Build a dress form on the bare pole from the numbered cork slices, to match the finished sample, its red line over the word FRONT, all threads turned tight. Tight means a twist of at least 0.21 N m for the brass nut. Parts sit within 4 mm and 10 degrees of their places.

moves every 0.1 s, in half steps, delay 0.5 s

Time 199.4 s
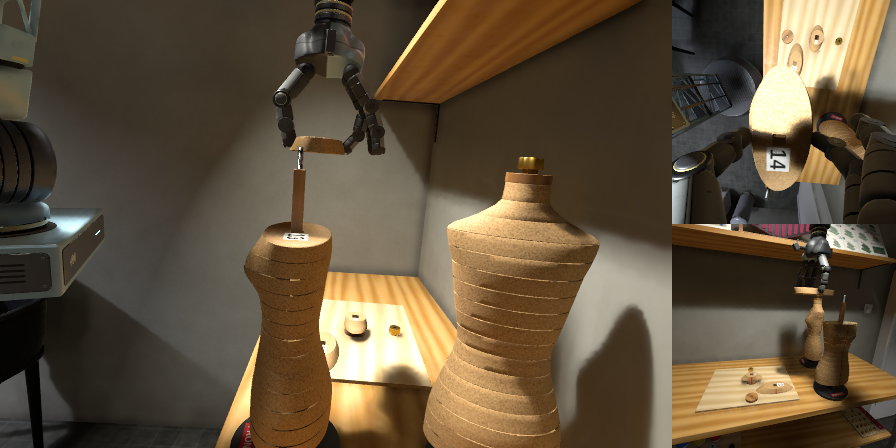C509 R493487406497600501600503504076t500446676i530594676m500545678r470594676e387385388

R494500456
R497500484
hold
hold
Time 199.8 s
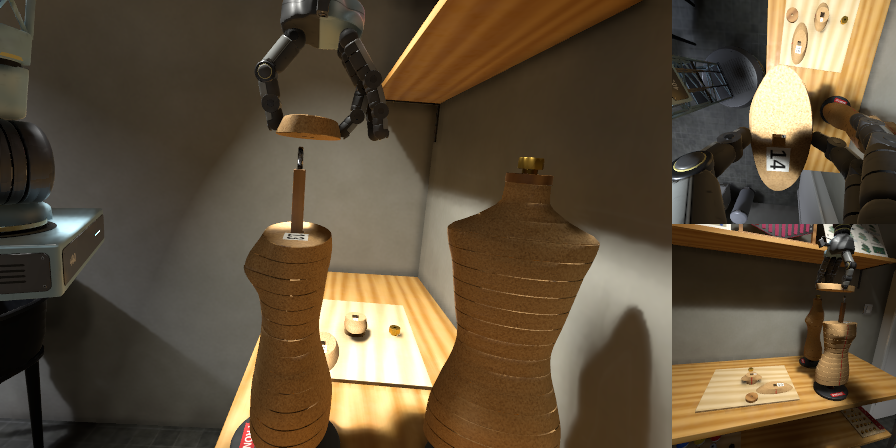C509 R491484383497600500600503505076t500446676i530594676m500545678r470594676e382384388

hold
R502524500
R502548500
R502558498
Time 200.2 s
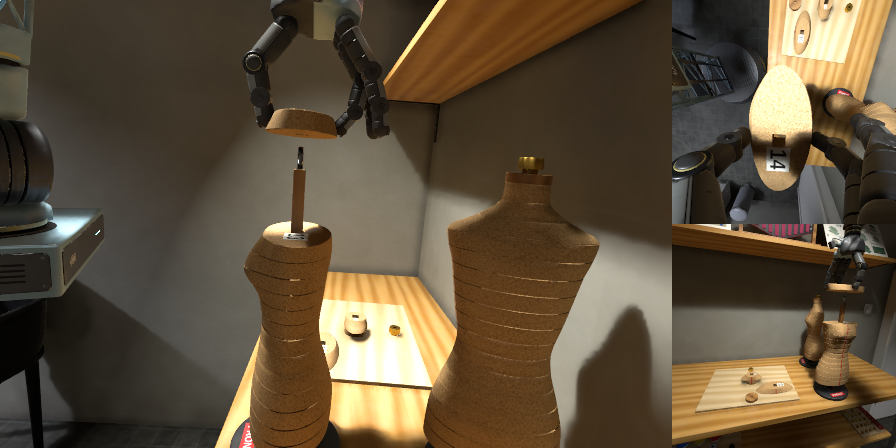C509 R489483375497600500600503505076t500446676i530594676m500545678r470594676e381384387

R500548498
R498544500
R500544500e515504485
R500550500
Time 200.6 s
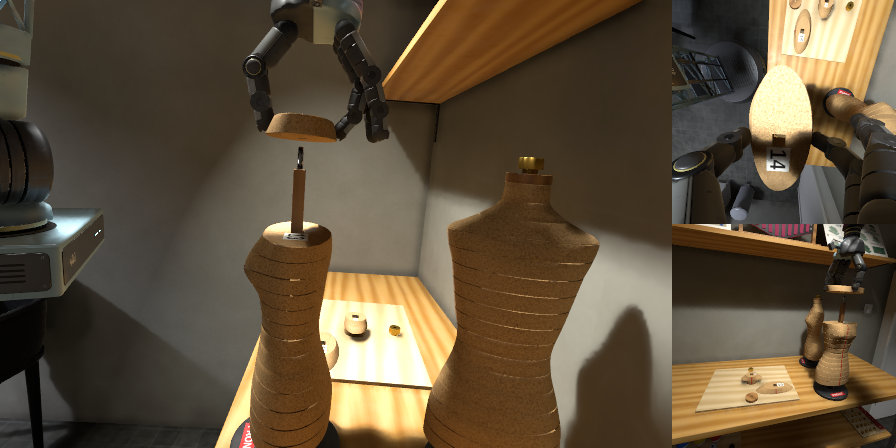C509 R490486375497600500600503505076t500446676i530594676m500545678r470594676e382384387

R500556500
R500560502
R500560502
R498554500
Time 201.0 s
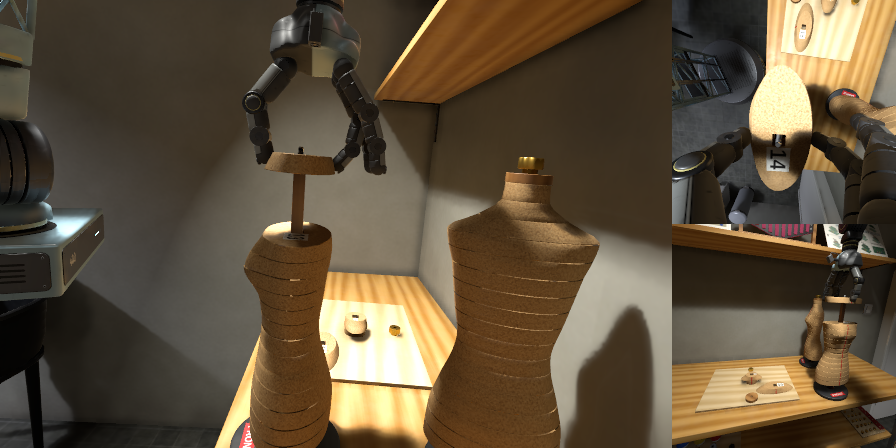C509 R490497375496600500600504505076t500446676i530594676m500545678r470594676e385385385

R498546500t500523497m500467492
R500530500t500508500m500488499
R500516500t500499500m500500501
Rm500501500
